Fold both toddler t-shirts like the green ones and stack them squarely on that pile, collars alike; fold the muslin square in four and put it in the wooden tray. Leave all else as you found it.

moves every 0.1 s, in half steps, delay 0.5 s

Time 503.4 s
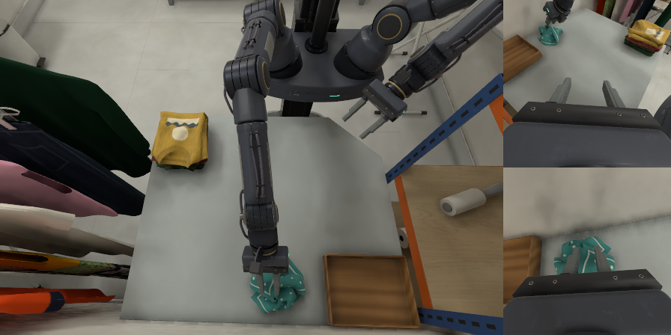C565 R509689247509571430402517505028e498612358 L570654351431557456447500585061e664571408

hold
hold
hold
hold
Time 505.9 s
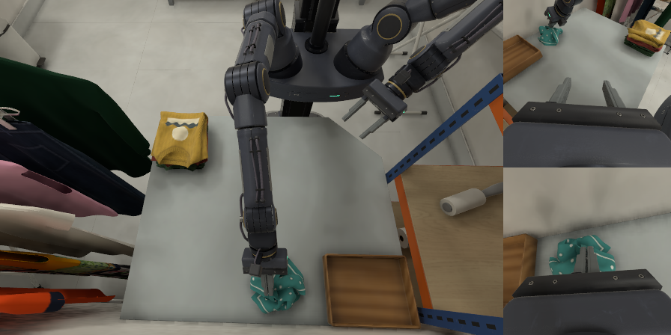C565 R509693247509571430402517505001e498615358 L570654351431557456447500585061e664572408

R502462515
R502462515
R501468514
R500476511499500499500
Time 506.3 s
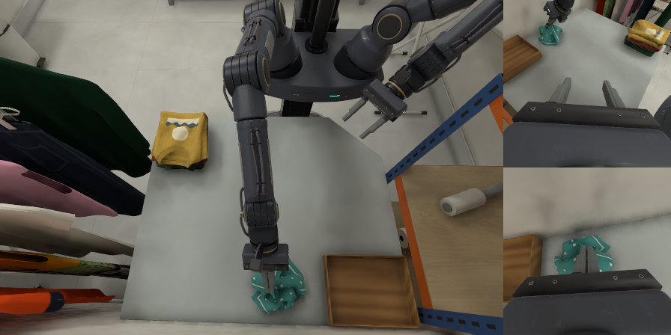C565 R509686250509571430402517505001e497607360 L570654351431557456447500585061e664572408

hold
R500494503
R500498503
hold
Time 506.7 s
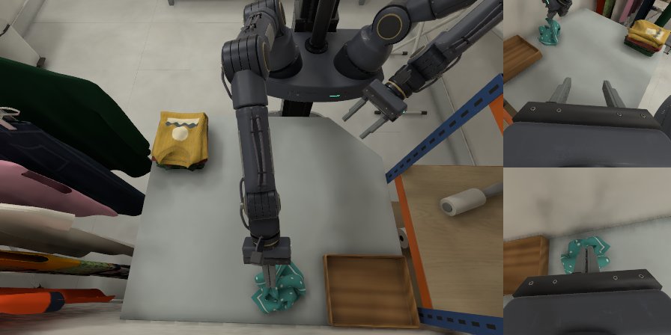C565 R510679252509571430402517505001e497600363 L570654351431557456447500585061e664572408

hold
hold
hold
R500490503
R500482506
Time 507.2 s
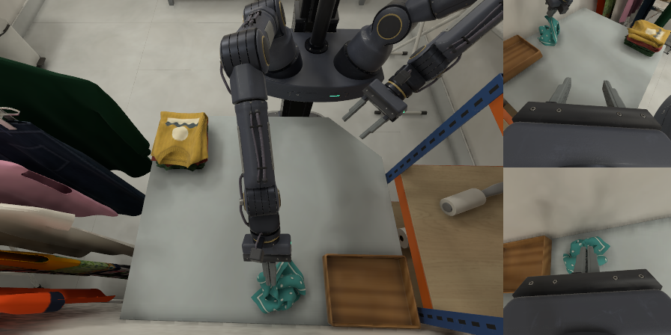C565 R510677253509571430402518505001e497599363 L570654351431557456447500585061e664572408

R499472507
R500466508
R502456510
R501450514
R501442517
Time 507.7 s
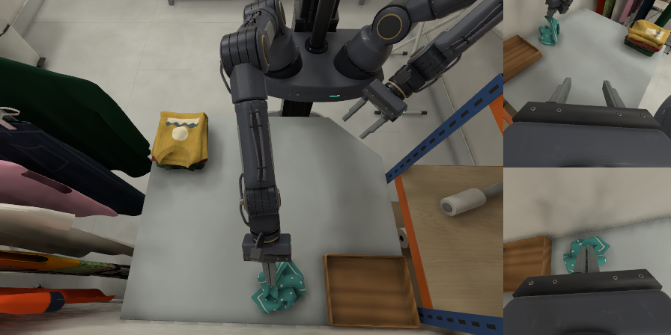C565 R510676253509571430402518505001e497597364 L570654351431557456447500585061e664572408

R502434518
R502432521
R501432523
R504436525
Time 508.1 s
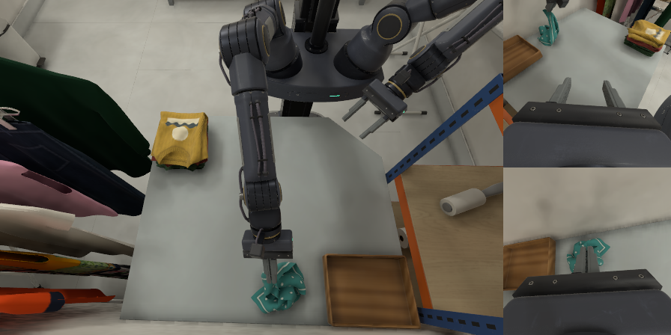C565 R510670254509571430402518505001e497593366 L570654351431557456447500585061e664572408

R504436525
R502438527
R502438527
R503442530
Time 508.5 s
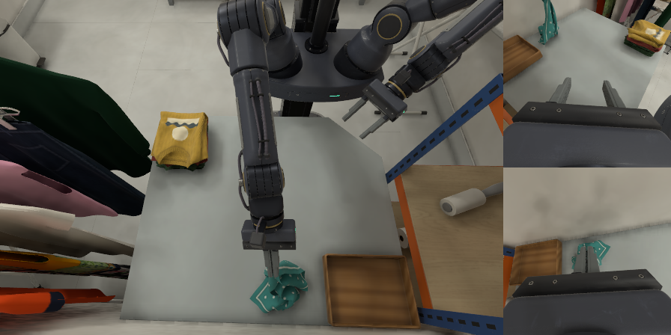C565 R510657258509570430402518505001e497585371 L570654351431557456447500585061e664572408

R504442531499500501500
R504444534497500503500
R504444534496500502500
R506446535496500502500
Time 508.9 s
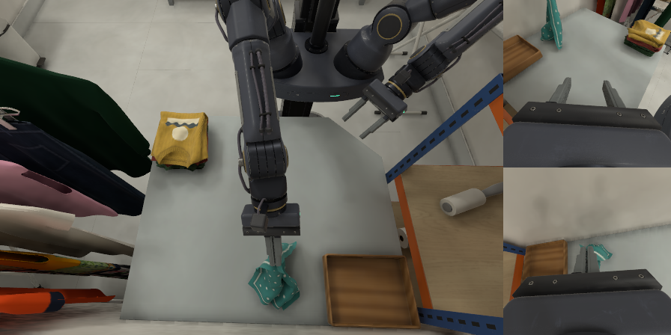C565 R511644263509570430402518505001e497577378 L570654351431557456447500585061e664572408

R506448538496500502500
R506448541496502502500
R506448544496502502500
R507450545496500502500
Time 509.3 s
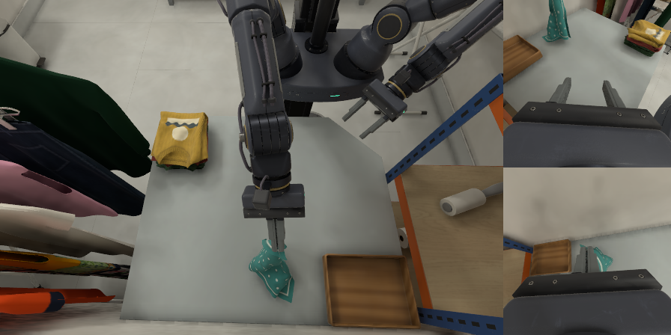C565 R512633269508570429402517505001e497569385 L570654351431557456447500585061e664572408

R507452545496500502500
R507452548496500502500
R509454549496502502500
R509454552494502500500
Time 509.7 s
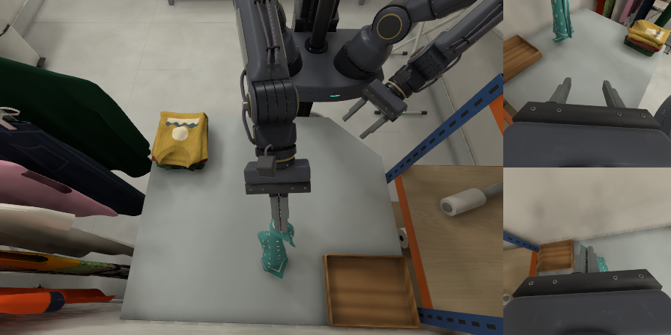C565 R513621277507567426401516505001e498561397 L570654351431557456447500585061e664572408

R509458552496500502500
R507462548496500502500
R506468544496500502500
R506472538
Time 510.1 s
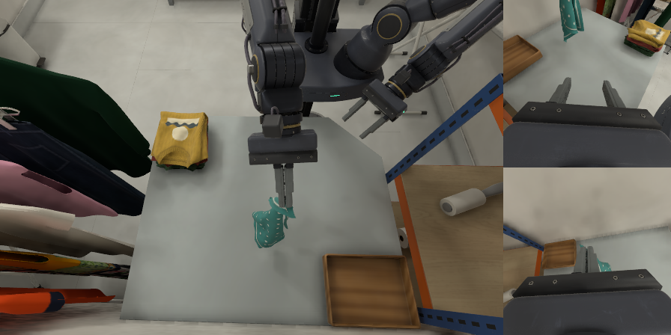C565 R515612285506565425401515505001e497556405 L570654351431557456447500585061e664572408

R504478531499500501500
R504484525499500501500
R502488518
R502492513
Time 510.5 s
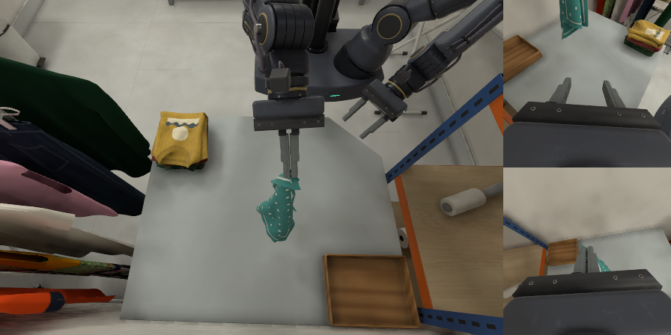C565 R517603295505563422401514505001e496553416 L570654351431557456447500585061e664572408

hold
hold
hold
hold
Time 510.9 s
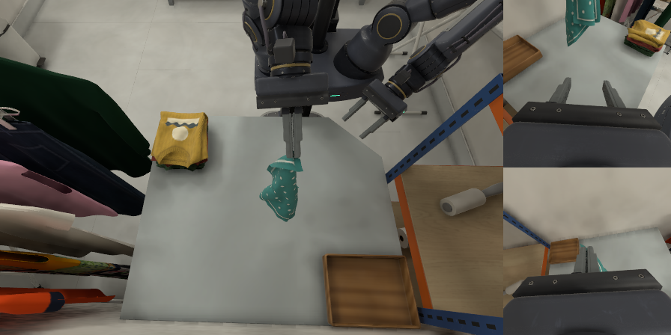C565 R518598302505561421401513505001e494551424 L570654351431557456447500585061e664572408

hold
R501498501
hold
hold
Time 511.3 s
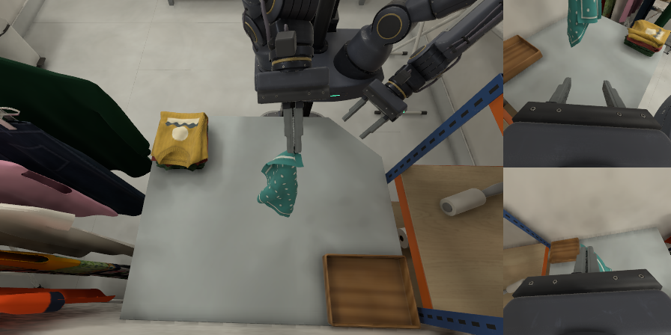C565 R518598303505561421401513505001e494551424 L570654351431557456447500585061e664572408

hold
hold
hold
hold
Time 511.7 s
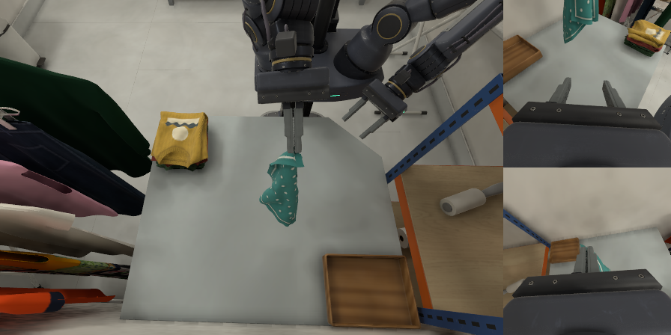C565 R518598303505561421401513505001e494551424 L570654351431557456447500585061e664572408

hold
hold
hold
hold
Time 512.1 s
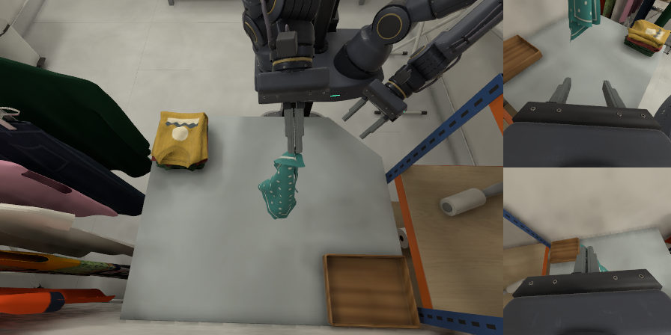C565 R518598303505561421401513505001e494551424 L570654351431557456447500585061e664572408

hold
hold
hold
hold
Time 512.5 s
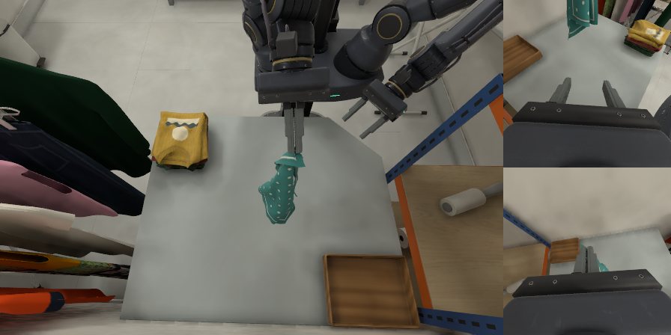C565 R518598303505561421401513505001e494551424 L570654351431557456447500585061e664572408

hold
hold
hold
hold
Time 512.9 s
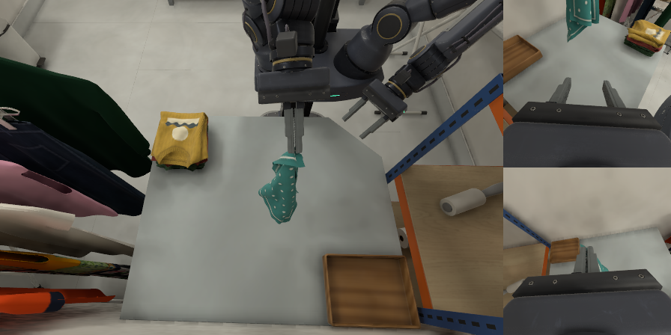C565 R518598303505561421401513505001e494551424 L570654351431557456447500585061e664572408

hold
hold
hold
hold
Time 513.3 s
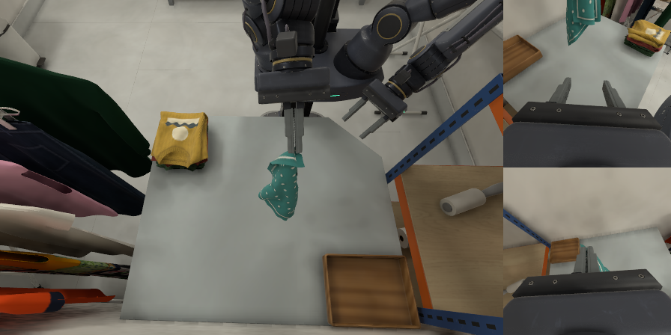C565 R518598303505561421401513505001e494551424 L570654351431557456447500585061e664572408

hold
hold
hold
hold
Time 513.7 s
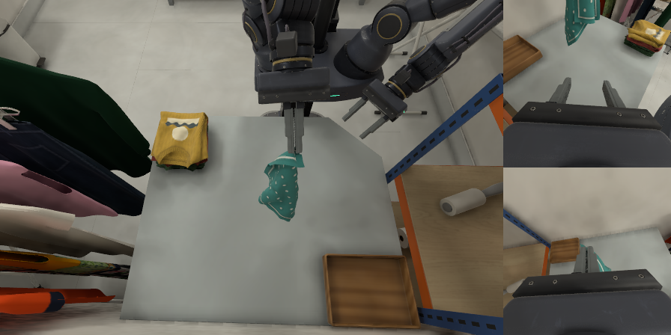C565 R518598303505561421401513505001e494551424 L570654351431557456447500585061e664572408

hold
hold
hold
hold
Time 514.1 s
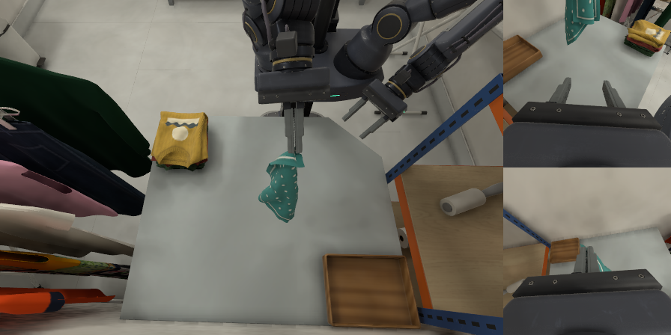C565 R518598303505561421401513505001e494551424 L570654351431557456447500585061e664572408

hold
hold
hold
hold
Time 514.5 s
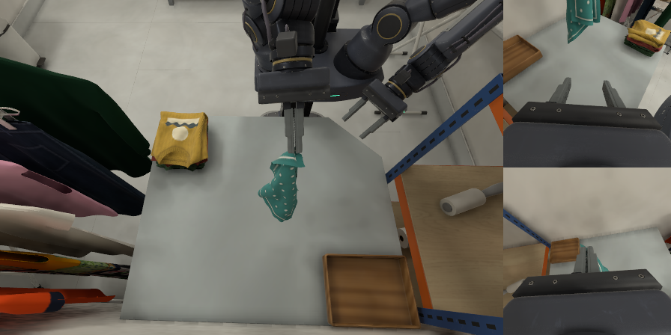C565 R518598303505561421401513505001e494551424 L570654351431557456447500585061e664572408

hold
hold
hold
hold
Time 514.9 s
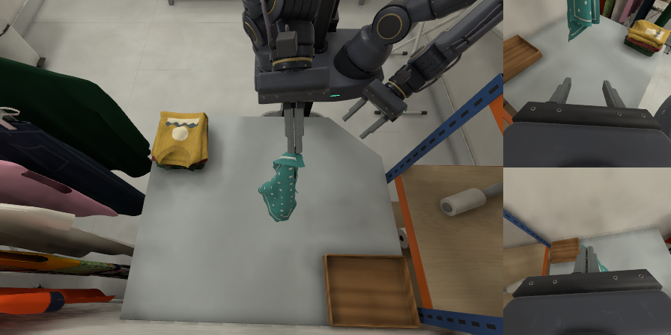C565 R518598303505561421401513505001e494551424 L570654351431557456447500585061e664572408

hold
hold
hold
hold
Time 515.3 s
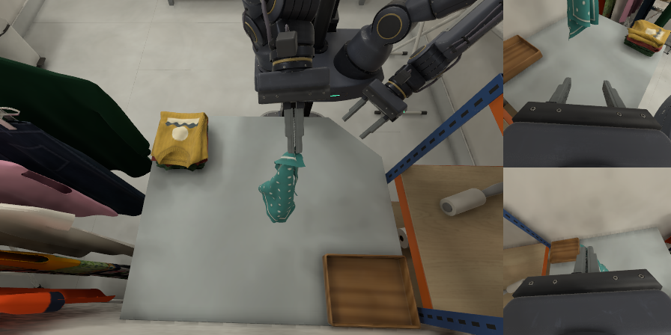C565 R518598303505561421401513505001e494551424 L570654351431557456447500585061e664572408

hold
hold
hold
hold
hold
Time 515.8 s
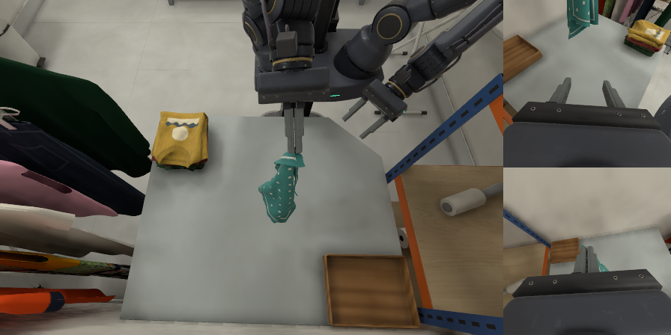C565 R518598303505561421401513505001e494551424 L570654351431557456447500585061e664572408

hold
hold
hold
hold
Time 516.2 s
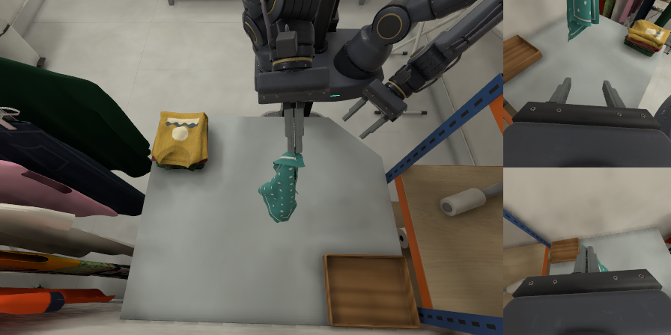C565 R518598303505561421401513505001e494551424 L570654351431557456447500585061e664572408

hold
hold
hold
hold
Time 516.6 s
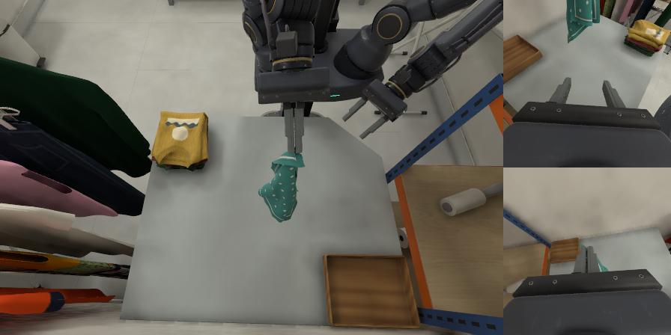C565 R518598303505561421401513505001e494551424 L570654351431557456447500585061e664572408

hold
hold
hold
hold
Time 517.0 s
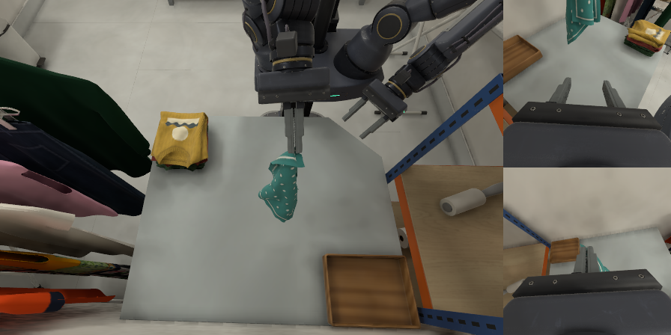C565 R518598303505561421401513505001e494551424 L570654351431557456447500585061e664572408

hold
hold
hold
hold
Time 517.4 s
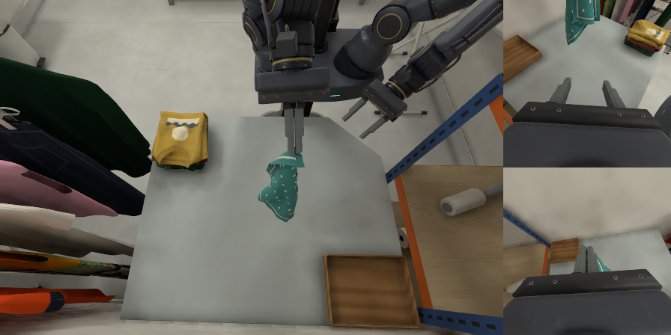C565 R518598303505561421401513505001e494551424 L570654351431557456447500585061e664572408

hold
hold
hold
hold
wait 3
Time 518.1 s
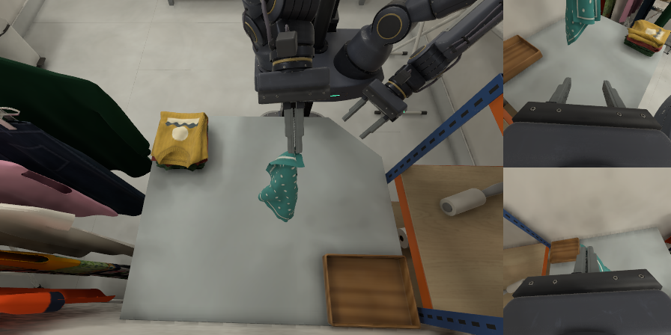C565 R518598303505561421401513505001e494551424 L570654351431557456447500585061e664572408

hold
hold
hold
hold
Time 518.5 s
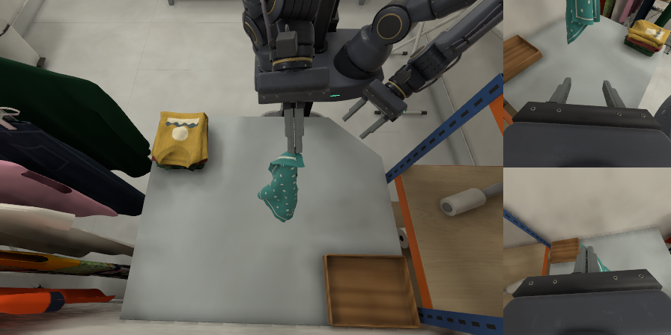C565 R518598303505561421401513505001e494551424 L570654351431557456447500585061e664572408

hold
hold
hold
hold
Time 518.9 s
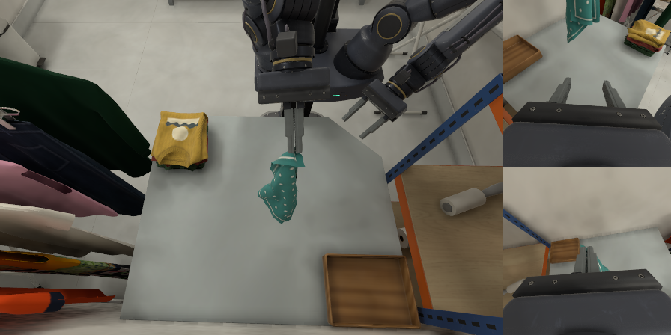C565 R518598303505561421401513505001e494551424 L570654351431557456447500585061e664572408

hold
R497498506 L496498502
R497498509497496500500 L492498500500500503500
R495498512497494500500 L486498501
R493500513500492500500 L482498502499502501497
R491500513500490500500 L479496502497502503497
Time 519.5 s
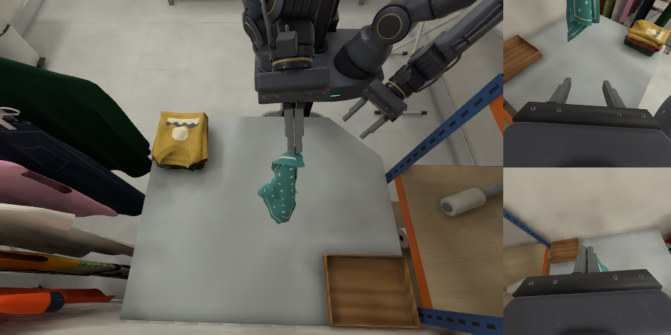C565 R518598303505561421401513505001e494551424 L570654351431557456447500585061e664572408

R489500517500488500500 L476496502497502503500
R489498520500486500500 L473496502499504504500
R488498522500484500500 L469496501497504506500
R487500523501482499500 L466496501497504506500
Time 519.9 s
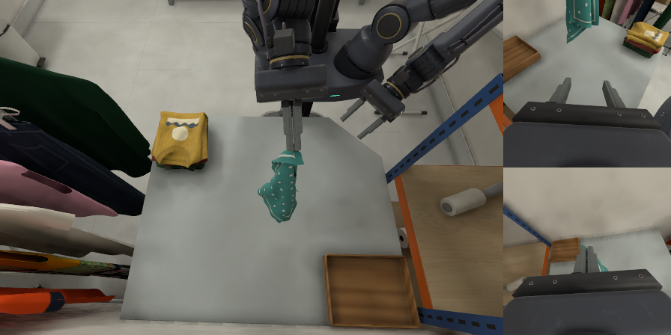C565 R517598304507561421401513501001e492551426 L567654351430556457447500585061e662571405

R485498525500482500500 L462496503496504504500
R484498526500480500500 L460496501496504504500
R485498525500480500500 L460496501497504506497
R485500525500480500500 L460496501497504506500
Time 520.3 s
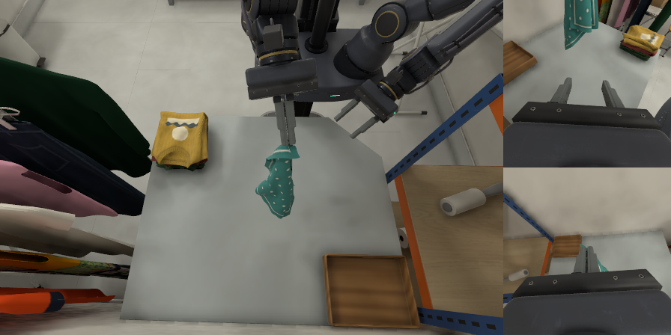C565 R515598307514561422401513493001e489552428 L563653351427554458449499586058e660571402

R487498526500480500500 L460496501497504506500
R485500527501480501500 L462496503497504506500
R487498526500480500500 L462494503497504506500
R485498525500482500500 L462494500496504507500
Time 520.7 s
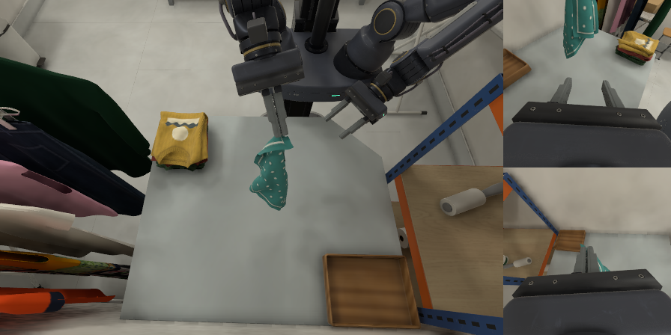C565 R512598312524561424403513480001e485552433 L555653351424550458452500587058e655571396

R485498525500482500500 L462496500495504506497
R485498525500480500500 L462496500496504504500
R487498526500480500500 L462494503497504506500
R487498526499480501500 L463496501497504506500
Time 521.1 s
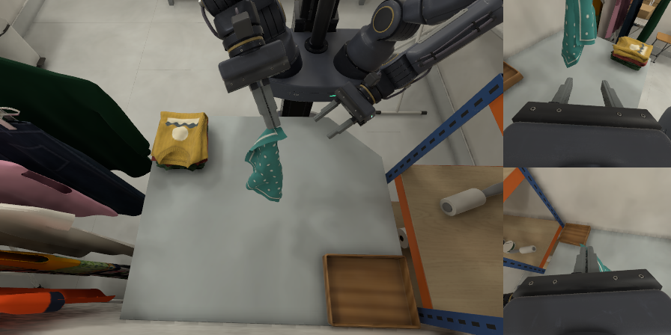C565 R510598317534561429407513466001e483553436 L547652351421546460454499589055e650572390

R487498526499482501500 L463496501497504506500
R487498523500482500500 L465496503497504506500
R489498520500484500500 L468494503497504506497
R491500519500484500500 L472496501497504506500
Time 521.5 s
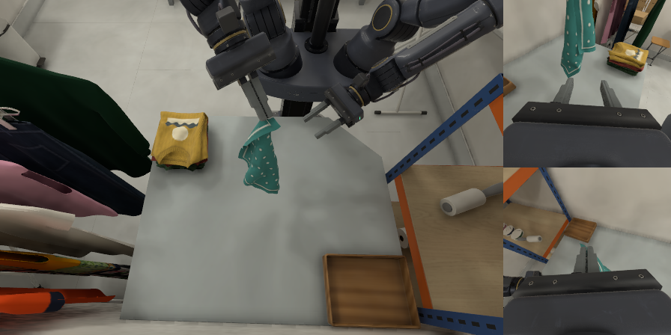C565 R507598322544561434412514454001e482553438 L539651350418542461457500590052e644574384

R492500517500486500500 L475496501
R494498516500490500500 L479496502497502503500
R495498514500492500500 L483496503497502503500
R495498512500492500500 L489498503
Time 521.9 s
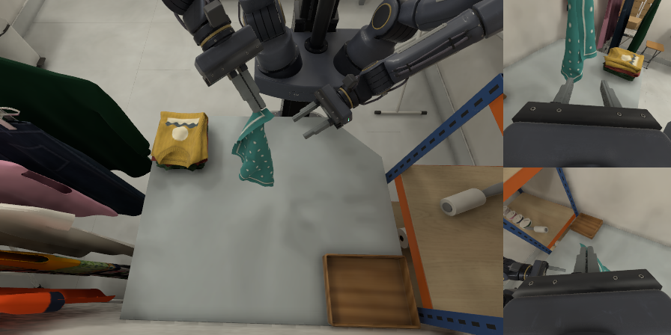C565 R504598326552561440419513443001e482553439 L531651351415538463459499591052e639576378

R497500509 L492498500
L494498500
R502498504500498500500
hold
